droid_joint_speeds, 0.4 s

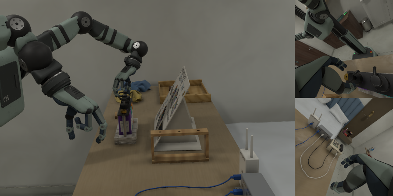R joints 162 62 35 115 68 -1 -35, 473 -362 307, -1 1 -100, 98 -19 -1, 55, tips 12 6 104, 20 73 105, 5 73 106, -8 34 56. L joints 129 37 -19 68 -62 -88 -106, 418 413 206, 0 0 -100, 62 78 0, 47, tips 13 -9 104, 20 -69 105, 5 -69 105, -9 -34 55. Torso joints 750. Base. Camera 709 -1155 603, -12 96 -26, 99 11 -5

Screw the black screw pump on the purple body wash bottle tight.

[0.00, 0.00, 0.00, -0.01, 0.00, 0.00, 0.00, 0.32, 0.000, 0.000, 0.000, 0.000, 0.000, 0.000, 0.000, 0.000, 0.000, 0.000, 0.000, 0.000, 0.55, -0.04, -0.62, 0.73, 0.36, 1.18, 0.72, 0.42, 0.000, 0.000, 0.000, 0.000, 0.000, 0.000, 0.000, 0.000, 0.000, 0.000, 0.000, 0.000, 0.000, 0.000, 0.000, 0.000]
